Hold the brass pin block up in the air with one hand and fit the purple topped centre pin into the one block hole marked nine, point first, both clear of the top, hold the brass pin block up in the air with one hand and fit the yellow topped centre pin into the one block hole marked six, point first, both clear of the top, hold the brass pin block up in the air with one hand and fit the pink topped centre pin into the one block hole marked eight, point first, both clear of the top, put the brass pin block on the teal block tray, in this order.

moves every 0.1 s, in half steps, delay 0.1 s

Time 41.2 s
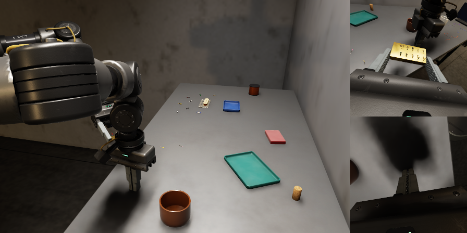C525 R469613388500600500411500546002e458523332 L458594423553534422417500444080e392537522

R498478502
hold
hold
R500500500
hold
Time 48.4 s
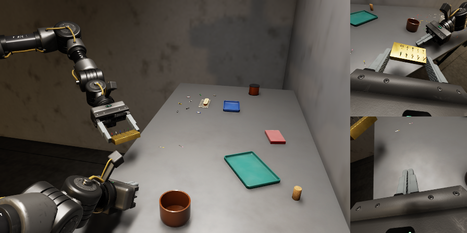C525 R469612388535550579592500460001e425546281 L458594423553534422417500444080e392537522

R500494500
R500486500498500502500
R500476500494502503500 L500496498
R500474496483502508500 L500494496500498500500
R499480490468506515500 L501492492500494500500
R498490484454508521500 L503490490500490498500
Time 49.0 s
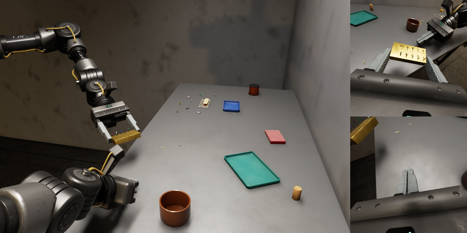C525 R469608388533557575591500459001e425543281 L458594423553535423418500443080e392536521

R494498475443512528500 L503490486500490498500
R493502471438516534500 L505488486500490498500
R487498469442522540500 L505488486500490500500
R481492470449528545500 L505490488500490498500
R472486475457538550500 L503490486500490498500
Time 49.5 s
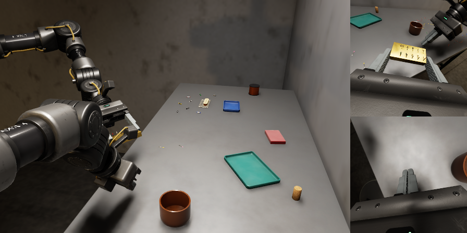C525 R467607381520590539585504447001e441530298 L460592420560535428423500436080e394535518

R468482481465546553500 L503492486500490498500
R467480487469552551500 L503492488500492500500
R469478491469554547500e531450571 L505494490500492500500
R468474495470556543500e525444573 L503494488500492498500
R470470497468560539500e517440566 L503496488500492498500
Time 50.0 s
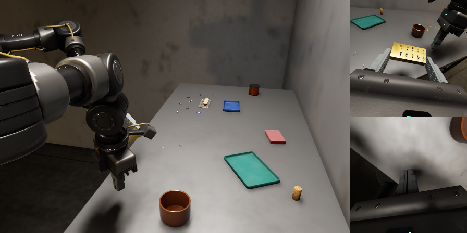C525 R459602377488599509549514414001e450518315 L461591416566535433428502430080e396534515

R474470499468562535500e514452560 L501496488500492498500
R479470504471564529500e511468549 L503496488502492498500
R488470515477566524500e509486533 L503498486502490498500
R495470526486568517500e501490512 L505500486500490498500
R504472541497570508500e495496491 L505500486500490498500
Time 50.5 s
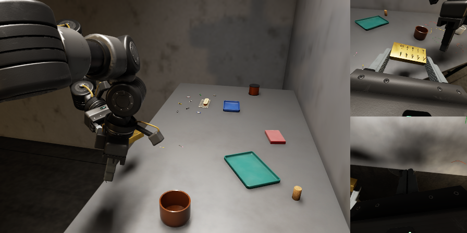C525 R456596379468595500501501400001e452511325 L462591414570536439433503426080e398534510

R513472552506572503500e491504471 L505502486500490498500
R520474556512574499500 L504502484500488498500
R526474557514576497500 L504504482500488498500
R531476555514576497500 L506506482500488498500
R535474554513576495500 L506508484500490498500
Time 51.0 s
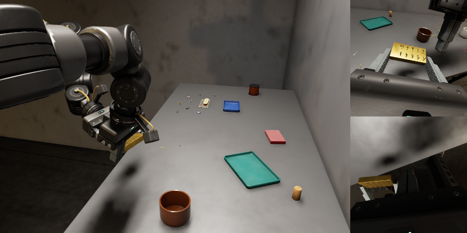C525 R460590391474593525443506418001e450514317 L464592410576535446441504420080e400536504

R537476548512576497500 L505506486500490498500e509504471
R538476544512572497500e492508479 L505506486500490498500
R535484536512562497500e495504487 L505506488500490498500
R527488529510548497500 L503504488500492498500
R514500518506530499500 L501504494
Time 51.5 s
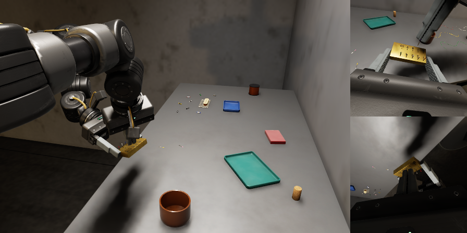C525 R468585401496590543408514462001e449516314 L465594407581535452448505415080e402537498

R505502511502514498500
R500504504
hold
R498500500500500500500
hold
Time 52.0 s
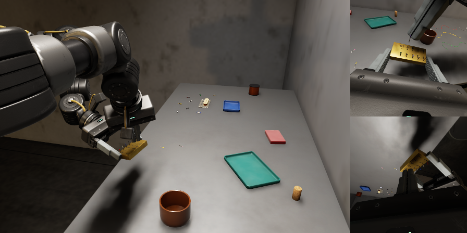C525 R470585403501590544405515472001e449517314 L465594406581535453449505414080e402538497

hold
R500500500500492500500
R500500502498482500500
R498500502494466501500
R498500504492452503500
R499500506490442503500
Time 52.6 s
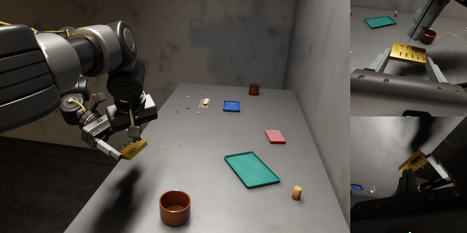C525 R470585403492591541413513453001e451516318 L465594406581535453449506414080e402538497

R499500506490442503500
R497500506490440503500e515466570
R497500506490440503500
R497498506490440503500
R497498508492442501500
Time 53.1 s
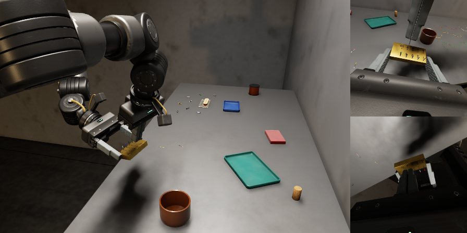C525 R470585405471593522450505414001e455509335 L465594406581535453449506414080e402538497

R497502506492446501500
R498506504492454501500
R500510502494470501500
R502512500498484500500
R502512500
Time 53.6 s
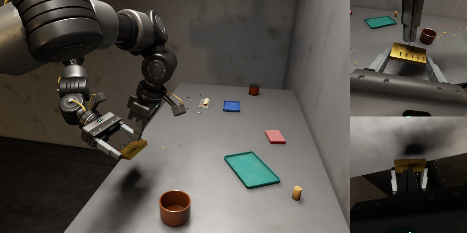C525 R470587406466594509475501403001e456505350 L465594406581535453449505414080e402538497

R500508498
R498504500
hold
hold
hold
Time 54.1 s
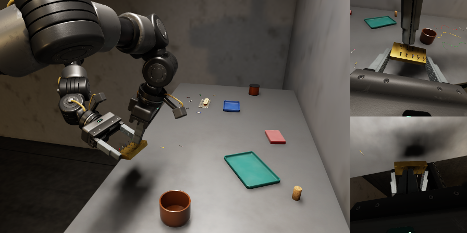C525 R470588406466594509476501403001e456506350 L466594406581535453449505414080e402538497

hold
R500500500
R502502500
R502504500
R500504500
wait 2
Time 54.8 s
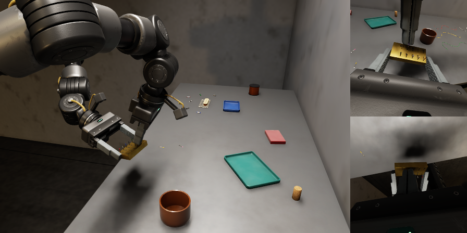C525 R470589406466594509476501403001e456506350 L466594406581535453449505414080e402538497

R500500500
hold
hold
hold
R498504500
R498506500
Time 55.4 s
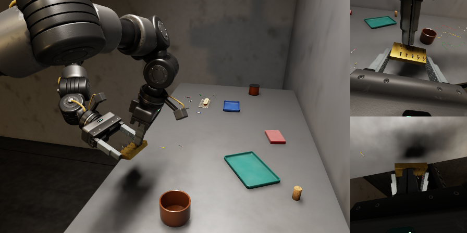C525 R470589406466594509476501403001e456507350 L466594406581535453449505414080e402538497

R500506500
R500502500
hold
hold
R498498500500500500508
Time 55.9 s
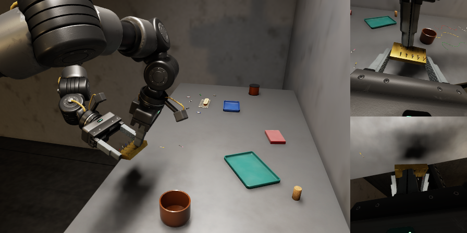C525 R470590406466594509476501403001e456507350 L466595406581535453449505414080e402538497

hold
hold
hold
R500496500
R504492500
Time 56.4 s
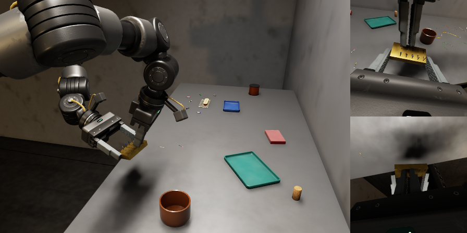C525 R470590405466594509476501403008e456507350 L466594406581535453449505414080e402538497

R508482499
R512472497
R512470497
hold
hold
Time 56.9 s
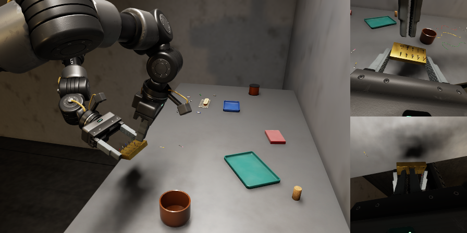C525 R473585405466594509476501403008e455504351 L465594406581535453449506414080e402538497

hold
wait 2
R503502512498500496500
R509506529497502492500
R518516560494502483500
R528528585492504477500
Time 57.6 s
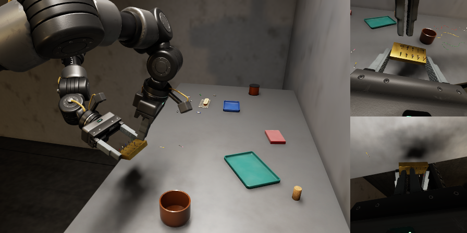C525 R474586408470595508475500403008e456504356 L465594406581535453449506414080e402538497

R534544604491504471500e499514604
R535556608491506469500e495522612
R532564602491504469500
R527564589493504473500
R522552565496504479500
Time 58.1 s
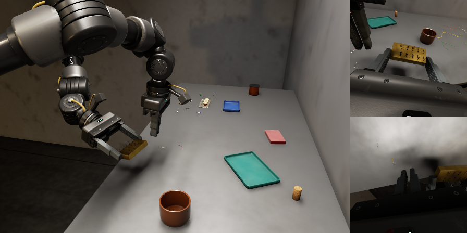C525 R482600434494600501472499404008e454511382 L465594406581535453449505414080e402538497

R514536540497502486500
R508516519
hold
R500500500
hold
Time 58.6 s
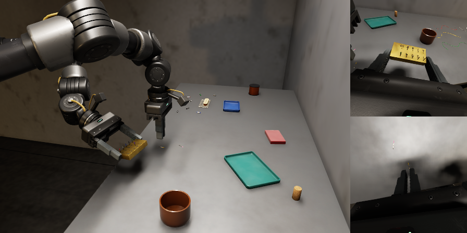C525 R484604439500600500471500404008e453514389 L465594406581535453449506414080e402538497

hold
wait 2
R500504500500502500500
R500508500
R500512500
R500512500500502500500
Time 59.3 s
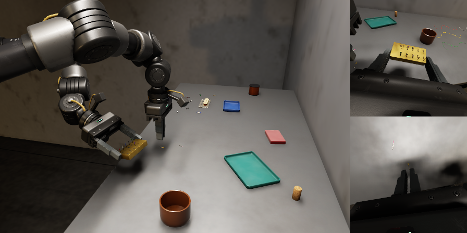C525 R484606439500600500470500405008e454515389 L465594406581535453449505414080e402538497

R498512500
R498512500
R498512500500502500500
R500512500
R500512500
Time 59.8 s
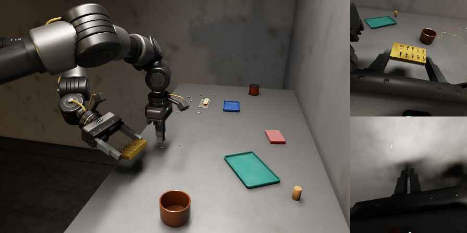C525 R484609439500600500469500405008e454518389 L465594406581535453449505414080e402538497

R500512500500502498500
R500512500
R498512500
R498512500
R498512500
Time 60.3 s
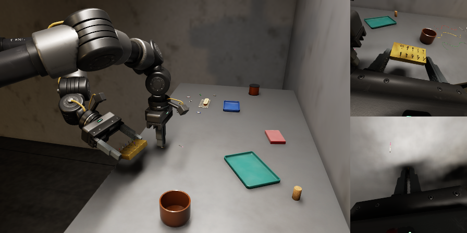C525 R484612439500600500468500405008e455520389 L465594406581535453449505414080e402538497

R500508500
R500506500
hold
R498504500
hold
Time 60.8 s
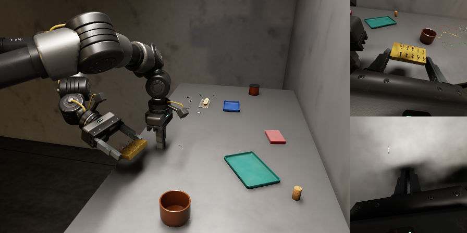C525 R484614439500600500468500405008e455521389 L465594406581535453449505414080e402538497

R498504500
R498500500
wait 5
R500500500500500500503
R500500500500500500503
R500500500500500500503
R500500500500500500496
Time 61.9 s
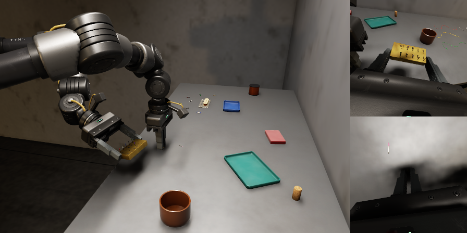C525 R484614439500600500468500405011e455521389 L465594406581535453449506414080e402538497

hold
hold
R498500500500506500500
R498500500500518500500
R500500500500538500500
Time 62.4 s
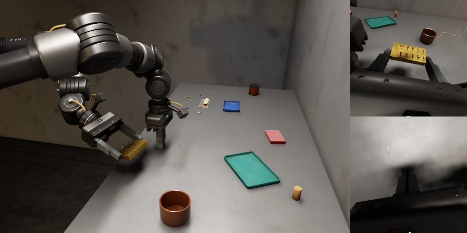C525 R484614439500600500464500407004e455521389 L465594406581535453449505414080e402538497

R500500500500562500500
R500500500500580500500
R498500500500588500497
R498500500500578500500
R500500500500558500500
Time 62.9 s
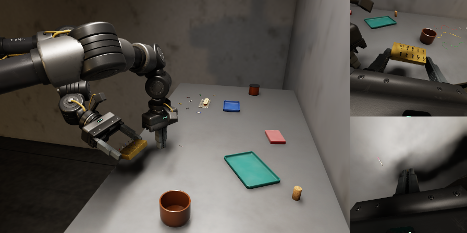C525 R484614439500600500414500448000e457525387 L465594406581535453449505414080e402538497

R500492500500534500505
R500480500500514500506
R498474502
hold
hold
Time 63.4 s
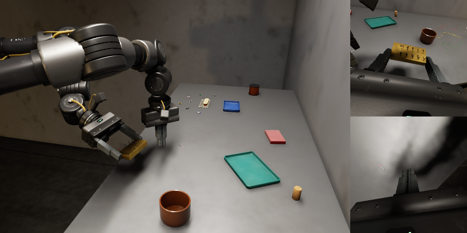C525 R484610439500600500410500457002e457524387 L465594406581535453449506414080e402538497

hold
R500500500
hold
hold
R500496498502494500495
R500492498506484503500
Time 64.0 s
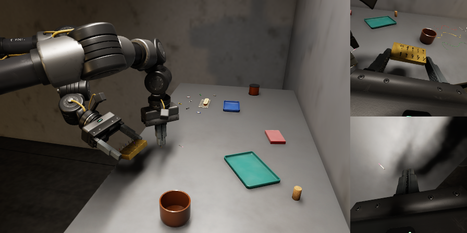C525 R484610439500600500410500456002e457524387 L465594406581535453449505414080e402538497

R500484496510468503500
R500478496516452504500e506476462
R503472494522440502500
R503468494524432502500
R503468492526430501500
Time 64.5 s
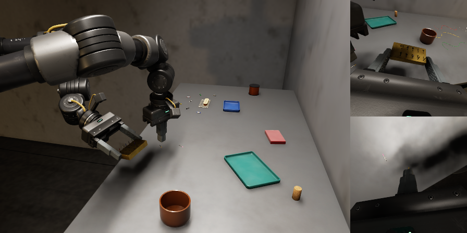C525 R485605438495599513434506425000e458520377 L465594406581535453449505414080e402538497

R503470494526428499500
R503472492529430495500
R501474494529432493500
R503476492531432489500
R501480492531432487500
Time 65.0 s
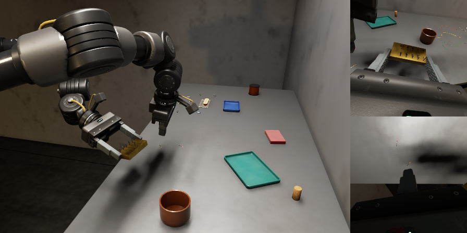C525 R486599436486594532492531405000e459517365 L465594406581535453449505414080e402538497

R503482492534434485500
R503486492534436483500e500498456
R503490492536436482500
R503492490536438480500
R503496490537440476500
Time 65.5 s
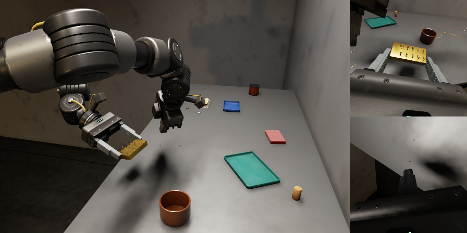C525 R487596435479586546540551424000e460517354 L465594406581535453449505414080e402538497

R505500490539440474500
R503504490539442472500
R505506490541444470500
R503510490541446468500
R503514488542448466500
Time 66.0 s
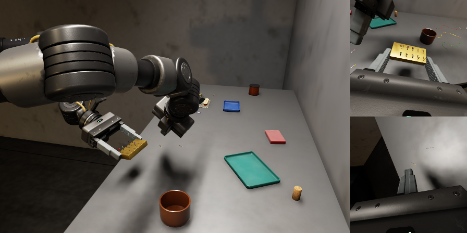C525 R488598432471573562582552477000e460523345 L465594406581535453449505414080e402538497

R505516488542450464500
R505516488544452462500
R505520488546454460500
R505520486544456460500
R505520486542460460500
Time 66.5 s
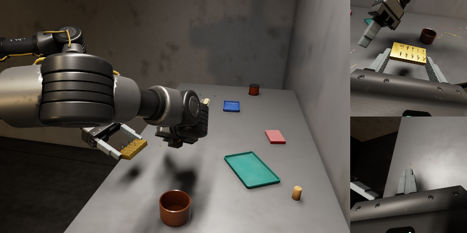C525 R489602429466560573594527522000e461532340 L465594406581535453449506414080e402538497

R503518488538466464500
R501514492529476473500
R500510496520486482500
R500502498511494491500
hold
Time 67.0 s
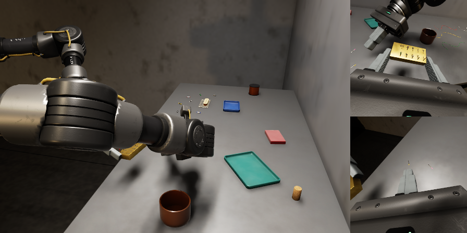C525 R490605427463550578590500543000e461539338 L466594406581535453449505414080e402538497

R500498500
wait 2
R495502510500500500510
R490506521500500500509
R480514540500498500500
R474520554
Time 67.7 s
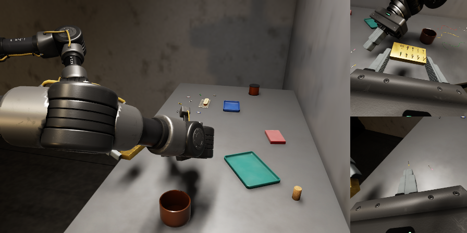C525 R489606430463550578590500543000e461540340 L466594406581535453449506414080e402538497

R472524555
R477524548
R485520529500500500500
R492512515
hold
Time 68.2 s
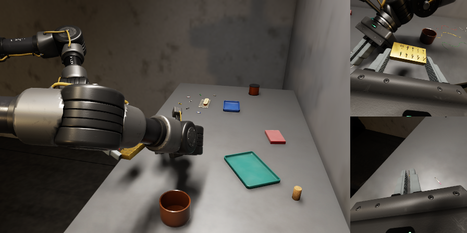C525 R484611440462550578590500544008e462543346 L466594406581535453449505414080e402538497

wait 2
R498500500
R498502500
R498504500
R500504500
hold
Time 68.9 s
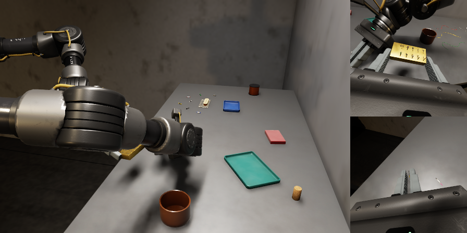C525 R484612441462550578590500544008e462544346 L465594406581535453449506414080e402538497

R498500500
hold
R500500500
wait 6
R500500500500500500497
hold
hold
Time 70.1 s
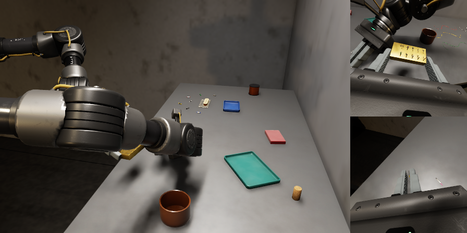C525 R484612441462550578590500544003e462544346 L465594406581535453449506414080e402538497

hold
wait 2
R498494500
R498486500498500500500
R501476494492500495500
R503472486483502490500e499454494
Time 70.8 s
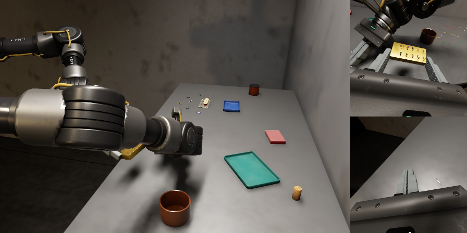C525 R484610440462551577590500544001e462541346 L466595406581535453449505414080e402538497

R505478470466506482500e495432489
R506490456450508477500e494424497
R510498441439510472500e491416509
R513498431433510471500e491424527
R510496423428514475500e490430537
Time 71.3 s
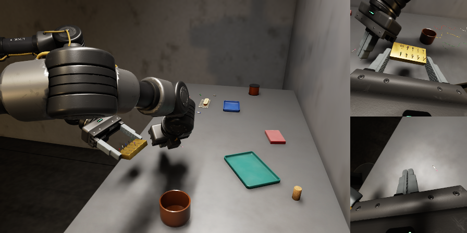C525 R486608429480583553593499537001e461525346 L465595406581535453449506414080e402538497

R506488420429520483500e491440549
R500482422432532493500
R494478425434542501500e491460569
R487476428437550504500
R483472432439552502500
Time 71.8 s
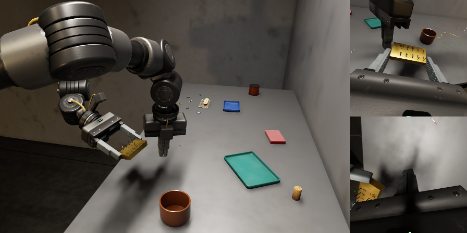C525 R486604411492600505599508510001e459513358 L465595406581535453449506414080e402538497

R483468434442556498500e484464579
R482466438446558497500e478458582
R480464444448562493500e472458582
R479462448453564489500e470462573
R474462459463566488500e474468554
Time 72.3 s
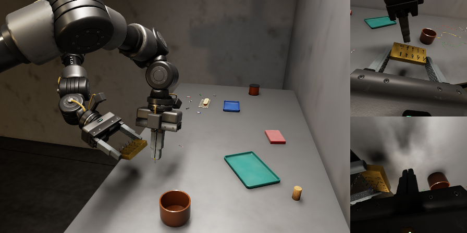C525 R481595395488593465589495455001e453504375 L466595406581535453449505414080e402538497

R469464469473568489500e479470530
R464470482487572493500e490478495
R460474494498576496500e497478466
R459478504508576499500e505484434
R461478510512576499500
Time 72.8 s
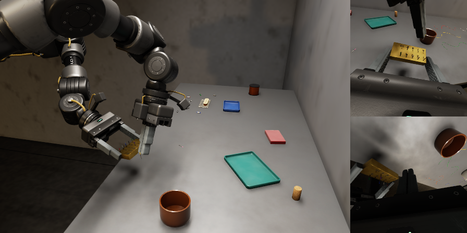C525 R474589392473592470552488416001e451498372 L465594406581535453449505414080e402538497

R464478514512576497500
R470480517512574497500
R476488516510562499500
R482494514510550499500
R489502509506532501500
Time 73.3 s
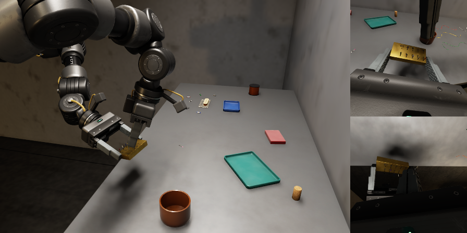C525 R467585396466594498497497400001e454501350 L465594406581535453449506414080e402538497

R493504507
R496504504500504500500
hold
hold
hold
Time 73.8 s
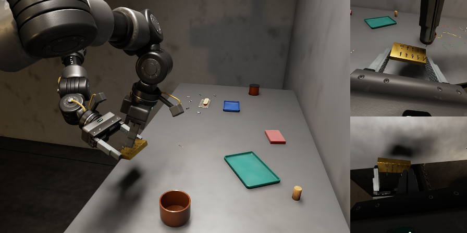C525 R466586397465594500493497400001e454503347 L465594406581535453449505414080e402538497

hold
hold
R498502502502506500500
R496504502502514500500
R494510501504522500500
R492514503504526500500
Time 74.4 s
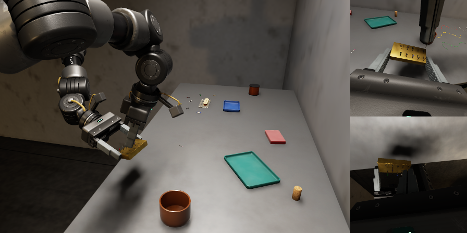C525 R466587397465594504485499401001e454504344 L465594406581535453449505414080e402538497

R494514503504520500500
R496508502
hold
R498500502500502500500
hold
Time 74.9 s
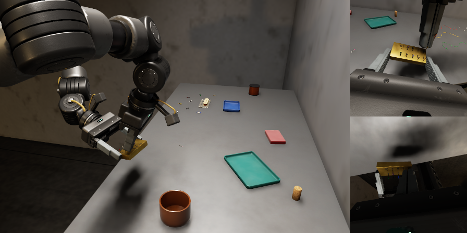C525 R465589397466594509476500403001e455507340 L466594406581535453449505414080e402538497

hold
hold
R500500500
R500502500
R500504500
R500504500
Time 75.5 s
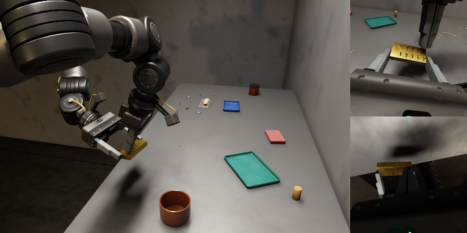C525 R465589397466594509476500403001e455508340 L465594406581535453449505414080e402538497

hold
hold
R498500500
hold
hold
R500504500
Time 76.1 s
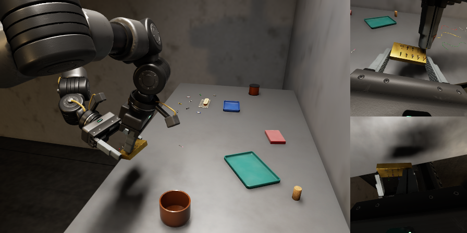C525 R465590397466594509476500403001e455508340 L466594406581535453449505414080e402538497

R500508500
hold
R500502500
hold
hold
